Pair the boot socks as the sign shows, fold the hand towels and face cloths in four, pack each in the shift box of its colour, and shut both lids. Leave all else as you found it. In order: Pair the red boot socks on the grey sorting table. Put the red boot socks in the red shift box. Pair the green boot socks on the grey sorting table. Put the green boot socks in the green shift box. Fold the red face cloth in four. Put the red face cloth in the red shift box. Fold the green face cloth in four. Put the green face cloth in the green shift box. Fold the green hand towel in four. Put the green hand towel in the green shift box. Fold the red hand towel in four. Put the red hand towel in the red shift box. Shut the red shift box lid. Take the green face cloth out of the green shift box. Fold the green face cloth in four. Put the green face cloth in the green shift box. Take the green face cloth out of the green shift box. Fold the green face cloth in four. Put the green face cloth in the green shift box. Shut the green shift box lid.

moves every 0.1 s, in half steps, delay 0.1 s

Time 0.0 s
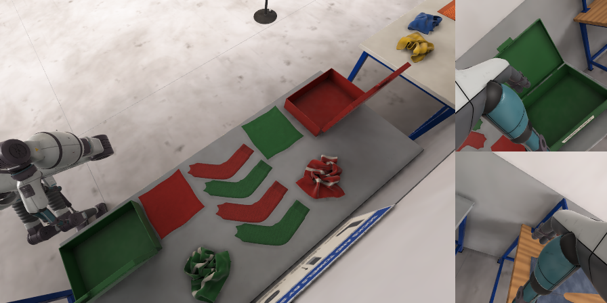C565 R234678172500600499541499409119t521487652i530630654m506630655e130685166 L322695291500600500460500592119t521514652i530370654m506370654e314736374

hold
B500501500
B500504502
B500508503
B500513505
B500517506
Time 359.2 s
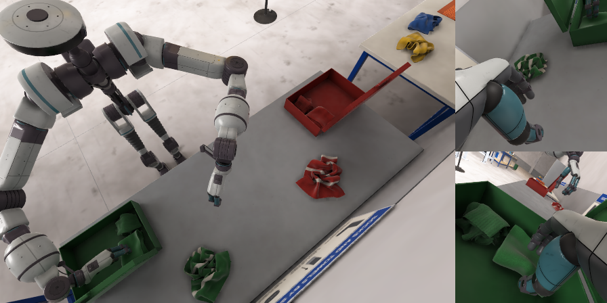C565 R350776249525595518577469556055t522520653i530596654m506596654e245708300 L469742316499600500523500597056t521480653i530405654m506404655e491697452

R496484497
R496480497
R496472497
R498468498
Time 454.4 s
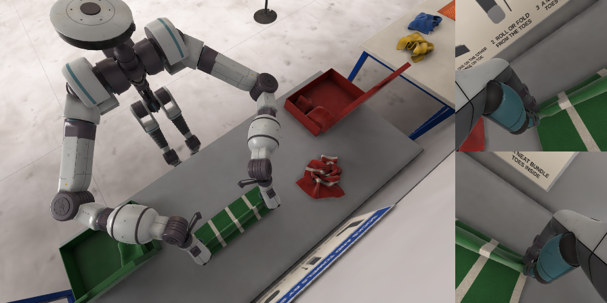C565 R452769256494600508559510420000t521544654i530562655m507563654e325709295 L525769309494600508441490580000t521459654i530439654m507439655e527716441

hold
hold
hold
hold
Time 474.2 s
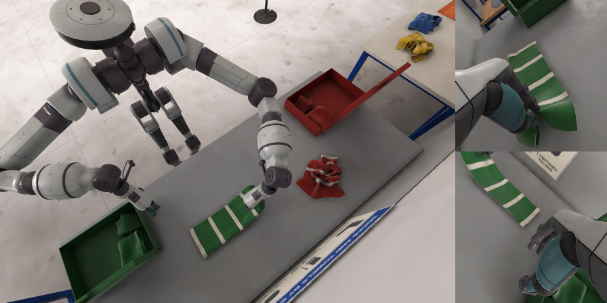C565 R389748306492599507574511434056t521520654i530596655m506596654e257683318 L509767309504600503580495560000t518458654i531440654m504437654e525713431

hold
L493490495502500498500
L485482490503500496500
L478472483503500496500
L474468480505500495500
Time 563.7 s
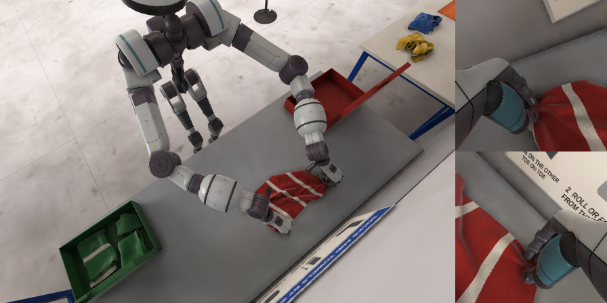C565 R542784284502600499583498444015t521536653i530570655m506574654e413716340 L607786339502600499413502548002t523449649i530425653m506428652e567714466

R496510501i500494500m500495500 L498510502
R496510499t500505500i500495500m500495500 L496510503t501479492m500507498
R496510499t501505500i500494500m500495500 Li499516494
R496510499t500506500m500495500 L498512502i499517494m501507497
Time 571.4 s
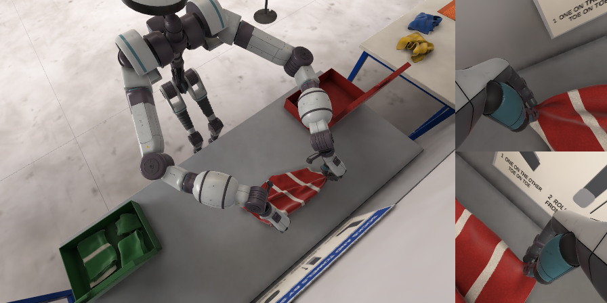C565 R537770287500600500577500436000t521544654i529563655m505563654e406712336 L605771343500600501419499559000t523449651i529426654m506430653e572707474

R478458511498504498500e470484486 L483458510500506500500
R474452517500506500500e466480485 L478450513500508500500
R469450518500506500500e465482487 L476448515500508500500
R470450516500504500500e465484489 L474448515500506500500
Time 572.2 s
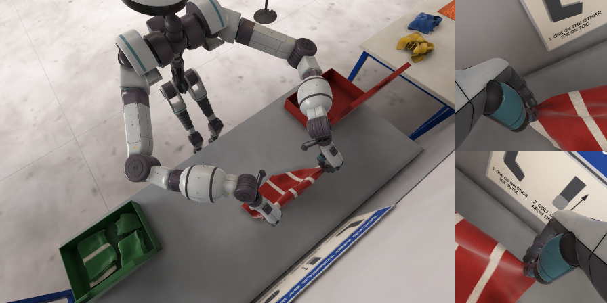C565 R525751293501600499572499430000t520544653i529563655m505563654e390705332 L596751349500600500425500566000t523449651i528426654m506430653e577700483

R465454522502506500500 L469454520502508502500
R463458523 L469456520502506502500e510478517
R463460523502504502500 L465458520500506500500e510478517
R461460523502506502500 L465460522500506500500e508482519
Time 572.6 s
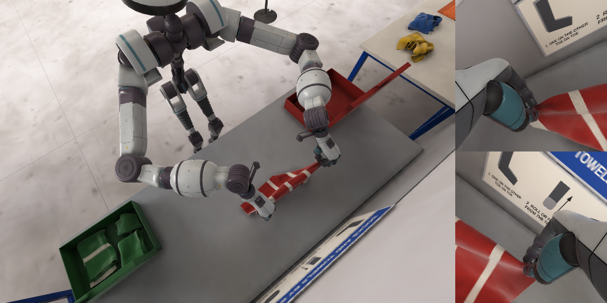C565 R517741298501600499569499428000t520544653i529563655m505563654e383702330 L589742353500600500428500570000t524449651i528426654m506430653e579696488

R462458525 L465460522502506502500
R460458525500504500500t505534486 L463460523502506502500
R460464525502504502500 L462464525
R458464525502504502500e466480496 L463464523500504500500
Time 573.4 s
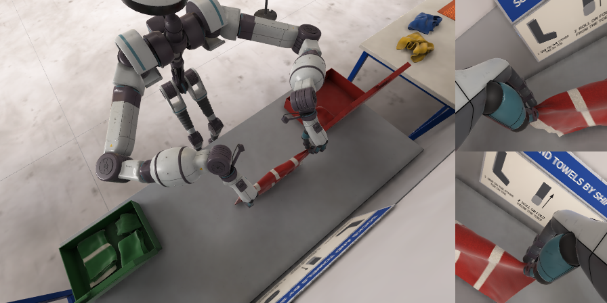C565 R499726309501600500563499423000t520544653i529563655m505563654e367696329 L572726363501600500434501575000t524449651i528426654m506431653e582691495

R459472535502504502500 L459472533500506502500e505486521
R459472535 L461474533e505484523
R459476537502502502500 L461478535502504500500e503488521
R459478539 L459478537e502492516
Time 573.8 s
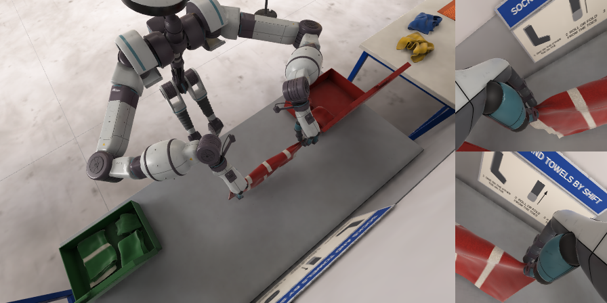C565 R490720317501600499562499421000t520544653i529563655m505563654e359693330 L563720370500600499437501577000t524449651i528426654m506431653e583688500

R459482539500502500500 L459480537e503490521
R458484541 L459484539502502502500
R458482541502502502500 L459484539500504502500
R460486541502502502500 L463486539500504500500
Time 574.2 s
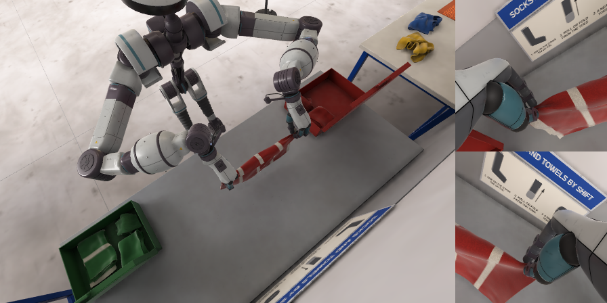C565 R481716325501600499561498421000t520544653i529563655m505563654e352691331 L554716379500600500438500579000t524449651i528426654m506431653e583687505

R465488538 L467488538
R469492534502502502500 L470490532502502500500
R477494525 L477494523
R485496518 L484498516502502502500
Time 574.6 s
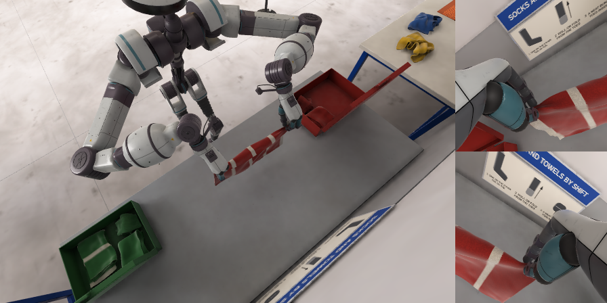C565 R473713334501600499559499420000t520544653i529563655m505563654e347690332 L547714387501600499440501580000t524449651i528426654m506431653e583686508

R493498509 L491500509
hold
hold
hold
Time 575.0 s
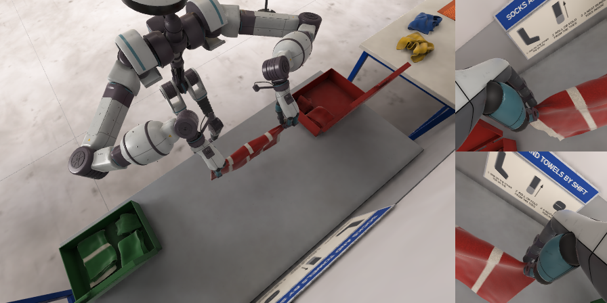C565 R472713335500600500559500420000t520544653i530563655m505563654e346690332 L546714388500600500440500580000t524449651i528426654m506431653e583686509

hold
hold
hold
R500498500
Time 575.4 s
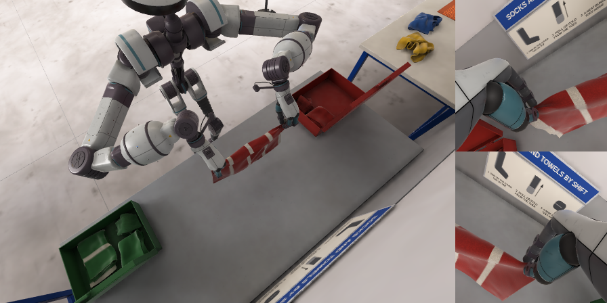C565 R472713335500600500559500420000t520544653i530563655m505563654e346690332 L546714388500600500440500580000t524449651i528426654m506431653e583686509

hold
hold
hold
hold
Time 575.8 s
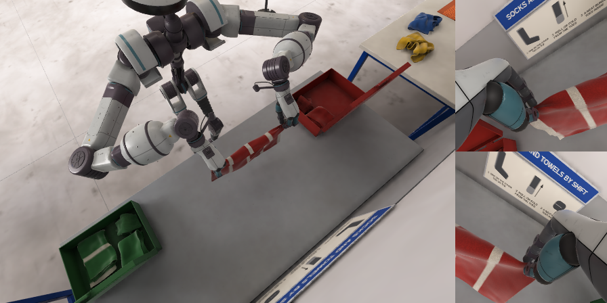C565 R472713335500600500559500420000t520544653i530563655m505563654e346690332 L546714388500600500440500580000t524449651i528426654m506431653e583686509

hold
hold
hold
hold
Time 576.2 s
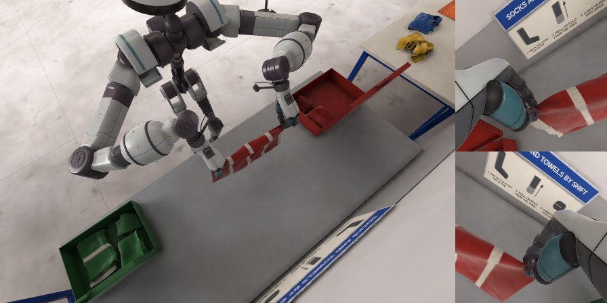C565 R472713335500600500559500420000t520544653i530563655m505563654e346690332 L546714388500600500440500580000t524449651i528426654m506431653e583686509

hold
hold
hold
hold
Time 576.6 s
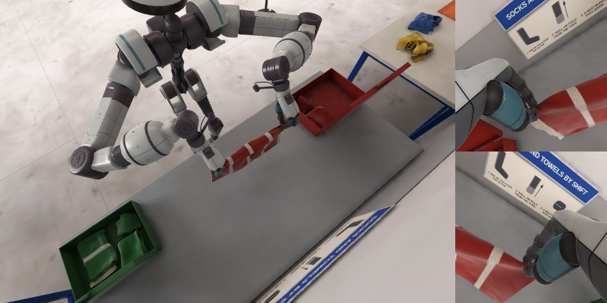C565 R472713335500600500559500420000t520544653i530563655m505563654e346690332 L546714388500600500440500580000t524449651i528426654m506431653e583686509

hold
hold
hold
hold
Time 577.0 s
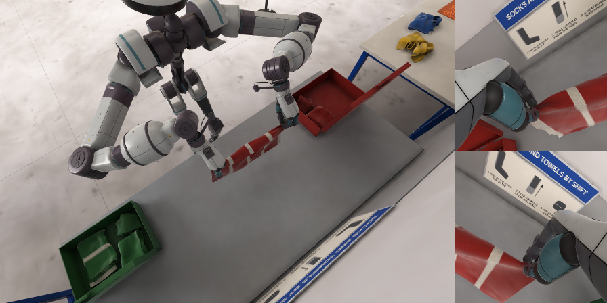C565 R472713335500600500559500420000t520544653i530563655m505563654e346690332 L546714388500600500440500580000t524449651i528426654m506431653e583686509

hold
hold
hold
hold
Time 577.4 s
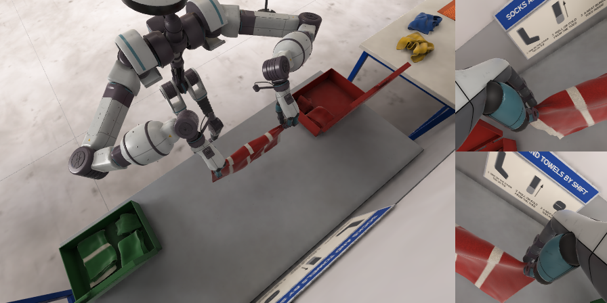C565 R472713335500600500559500420000t520544653i530563655m505563654e346690332 L546714388500600500440500580000t524449651i528426654m506431653e583686509

hold
hold
R501512496 L502510498
R503524492 L507522495e499502504
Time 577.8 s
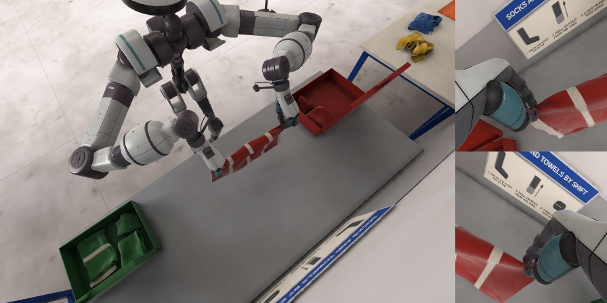C565 R472715334500600500559500420000t520544653i530563655m505563654e346690333 L546715388500600500440500580000t524449651i528426654m506431653e583686509

R508536485500502500500 L511536489
R515538480 L516540482500502498500
R520540472e506512499 L520540474
R523532467 L522530469
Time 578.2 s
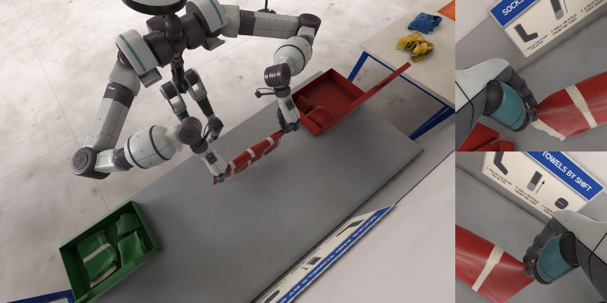C565 R475722330500600500559500419000t520544653i530563655m505563654e347693333 L549722384500600501441500581000t524449651i528426654m506431653e583689508

R525526463 L525526465
R527522463 L527522463
R525524463 L527524463e498506482
R527526465 L527526463
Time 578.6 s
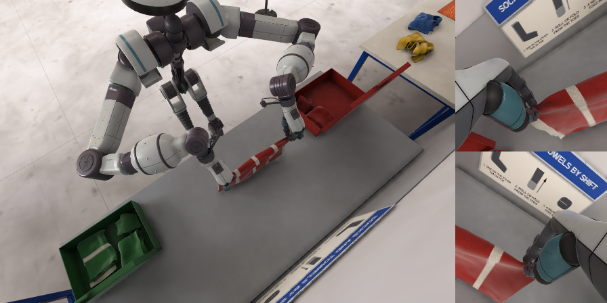C565 R480727322500600500559500419000t520544653i530563655m505563654e351696332 L555728376500600501441499581000t524449651i528426654m506431653e582691504

R525528465 L527528465
R525530465 L525530465
R525530465 L527528465
R525530465e516508498 L525528465
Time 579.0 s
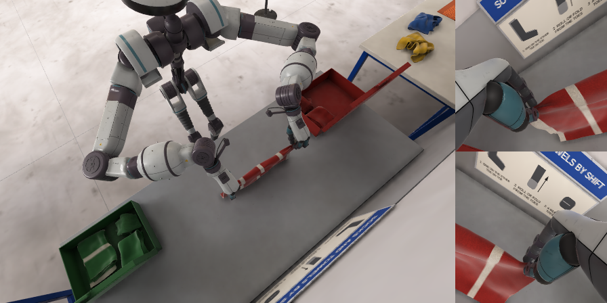C565 R486734315500600500559501419000t520544653i530563655m505563654e356699332 L560734369500600501441499581000t524449651i528426654m506431653e581694499

R525530465 L525530467
R523530467 L525530467
R522532469 L525532467
R523532467 L525532467e494508481
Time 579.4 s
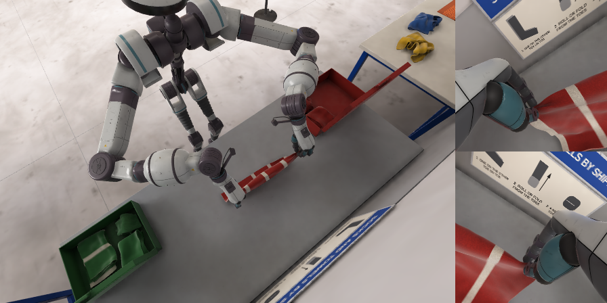C565 R491740308500600500559501419000t520544653i530563655m505563654e360701332 L566740361500600501441499581000t524449651i528426654m506431653e580698494

R525532467 L524532469
R525532467 L522532469
R522534469 L522536469
R522534469 L524534469
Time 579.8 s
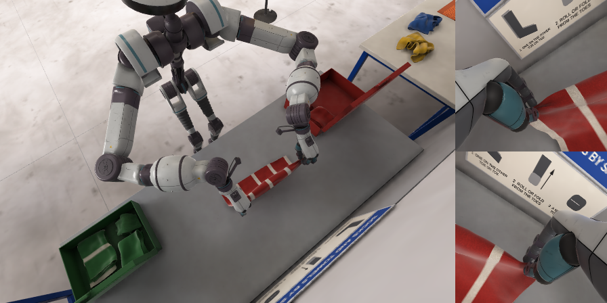C565 R497747301500600500559500419000t520544653i530563655m505563654e365704332 L571748355500600501441499581000t524449651i528426654m506431653e578700489

R523534467 L522534469
R523534467e522508499 L525532467
R525532467 L525530467
R523530465 L525530467e491506473
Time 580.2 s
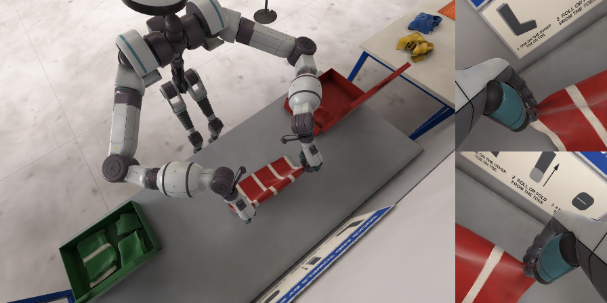C565 R502755293500600500559500419000t520544653i530563655m505563654e371707332 L576755347500600501441499581000t524449651i528426654m506431653e577703483

R525528467 L525530465e491504473
R525528467 L525528465
R525530465 L525528467
R527528463 L525526465
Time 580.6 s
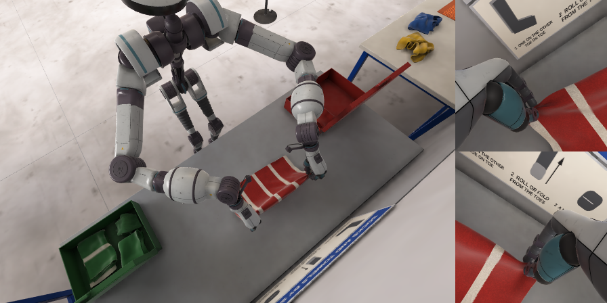C565 R507761286500600500559500419000t520544653i530563655m505563654e378709332 L581761340500600501441500581000t524449651i528426654m506431653e574705477

R525526463 L527526463
R525526465 L527528463
R525526463 L527526465
R527524463e536500503 L525524465
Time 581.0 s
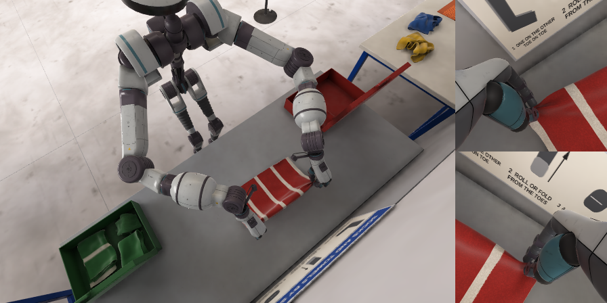C565 R513767278500600500559501419000t520544653i530563655m505563654e386711333 L587767332500600501441500581000t524449651i528426654m506431653e571707469

R525522467 L525520467
R520518470 L522518471
R515514480 L515514478e489498476
R510508485 L510508485
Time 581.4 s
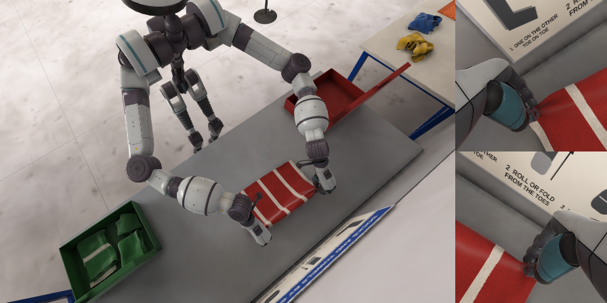C565 R518771272500600500559501419000t520544653i530563655m505563654e393711334 L592771326500600501441500581000t524449651i528426654m506431653e568708462

R505502493 L505502493
hold
hold
hold
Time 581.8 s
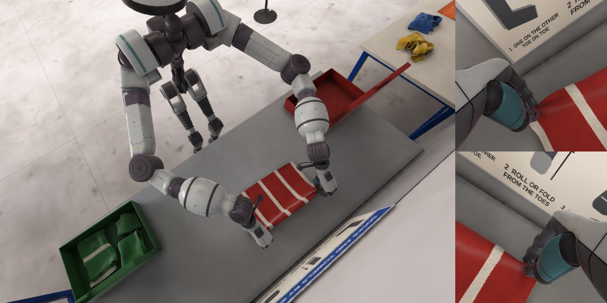C565 R518771271500600500559500419000t520544653i530563655m505563654e394711334 L593772325500600500441500581000t524449651i528426654m506431653e567707461

R500500500
hold
hold
R497496504 L497494504
R495490509 L495490509
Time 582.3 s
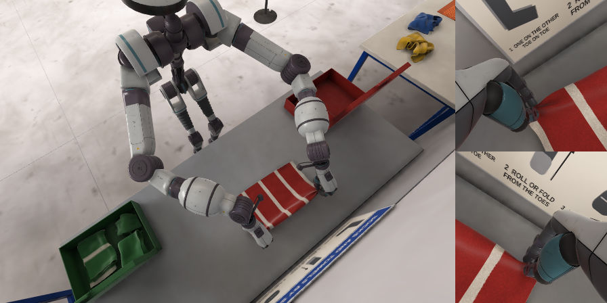C565 R518771271500600500559500419000t520544653i530563655m505563654e394711334 L592772325501600500441500581000t524449651i528426654m506431653e567707461

R490484517 L490484515
R485480522 L483480520500500502500
R483480524 L481478524
R482482526502498500500 L482480526502500502500
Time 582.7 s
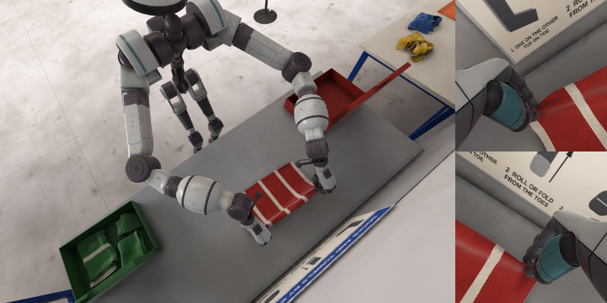C565 R516768274500600499559499419000t520544653i530563655m505563654e389710333 L590768328500600500441500581000t524449651i528426654m506431653e570707466

R482484528504498501500 L480484526
R480484526504500503500 L482484526504500503500
R480484526504500503500 L480486526e512488520
R482488526504500503500 L480486526504500503500
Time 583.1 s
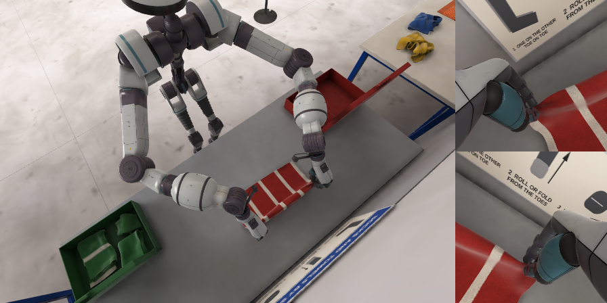C565 R512764280499600501559501420000t520544653i530563655m505563654e383710333 L586764334499600501441499581000t524449651i528426654m506431653e572705471

R478492525504500503500e478492495 L480492528
R480498530504500503500e478492497 L478498527504500503500
R480500530504500503500 L480504530503500504500
R480504530506500503500 L480502528503500504500
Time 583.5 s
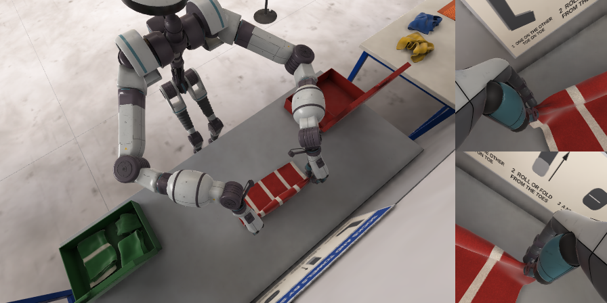C565 R507763286498600503559503420000t520544653i530563655m505563654e378709333 L581763340498600503441496580000t524449651i528426654m506431653e574705476

R478508529 L478508529504500503500
R480506528504500503500 L478506527504500503500
R480508526503500504500 L482508528506500503500
R482514526505500505500 L480514526
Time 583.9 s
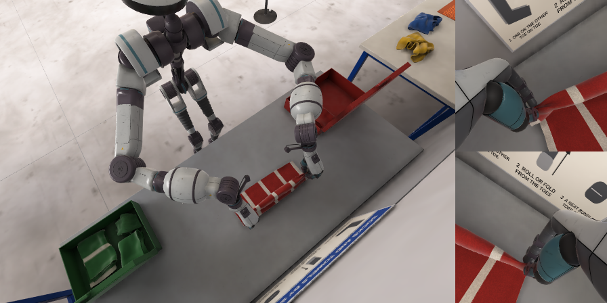C565 R503764293497600505559506420000t520544653i530563655m505563654e374710333 L577764347496600505441493580000t524449651i528426654m506431653e575706481

R485518524 L483518522504500503500
R485518518 L487518519504500503500
R488514513502500502500 L490512515
R491510509504500503500 L492512511502500502500
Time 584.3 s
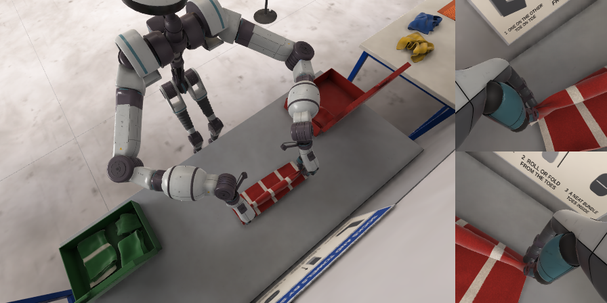C565 R499768297495600507559509420000t520544654i530563655m505563654e371711334 L573768351495600508441491580000t524449651i528426654m506431653e575707483

R497506506 L497508506502500502500
R500504502 Le502494498
hold
hold
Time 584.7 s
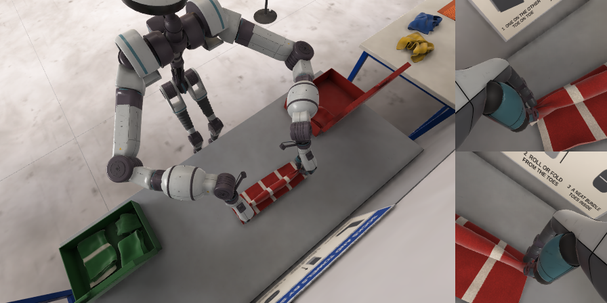C565 R498769298494599509559511420000t520544654i530563655m505563654e371712334 L572769352494599508441489580000t524449651i528426654m506431653e575707484

hold
hold
hold
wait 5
R498502502496500497500 L500502500496500497500
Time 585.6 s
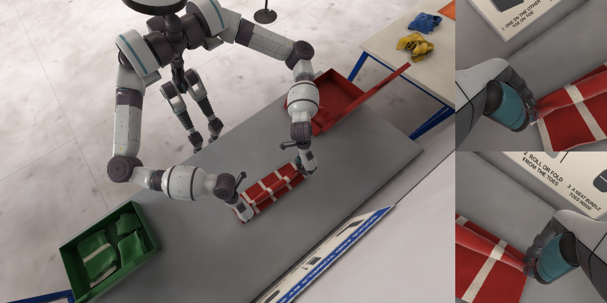C565 R498769298494599509559511420000t520544654i530563655m505563654e371712334 L572769352494599508441489580000t524449651i528426654m506431653e575707484

R497504504493500495500 L500504498493500495500
R496508503491500493500e479502503 L503508496491500493500
R497508504487500490500 L503508494487500490500
R495510505485500490500 L505510495485500490500
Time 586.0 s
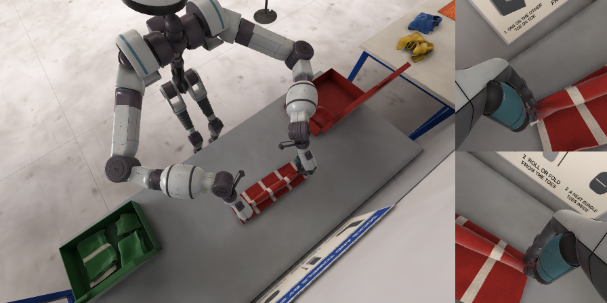C565 R498770299499600502559502420000t520544653i530563655m505563654e367713335 L573770351499600502440498580000t524449651i528426654m506431653e575709486

R495514507485500490500 L504512497485502490500
R495512505487500490500 L504512497485500490500
R495514505487500490500 L505514495485500488500
R495516507485500490500 L503516492485500488500
